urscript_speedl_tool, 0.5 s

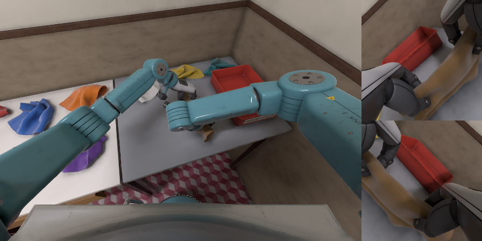R 83 494 282, 1 100 6, 88 -4 47, 1, tips 15 42 122, 21 58 124, 5 58 123. L 28 495 411, 5 100 -4, -96 4 -28, 0, tips 17 -41 122, 21 -56 124, 4 -57 124. Base. Head 0 57. Camera 554, 0 84 54, 100 0 0

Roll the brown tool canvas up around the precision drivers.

speedl(in_tool([-0.013, 0.058, 0.033, 0.00, 0.00, 0.00]), a=5) # right
rq_move(254) # right
set_thumb([0.000, 0.000, 0.000]) # right
set_index([0.000, 0.000, 0.000]) # right
set_middle([0.000, 0.000, 0.000]) # right
speedl(in_tool([-0.003, -0.060, 0.034, 0.00, 0.00, 0.00]), a=5) # left
rq_move(255) # left
set_thumb([0.000, 0.000, 0.000]) # left
set_index([0.000, 0.000, 0.000]) # left
set_middle([0.000, 0.000, 0.000]) # left
set_base([0.000, 0.000, 0.000])
set_head([0.00, 0.00])
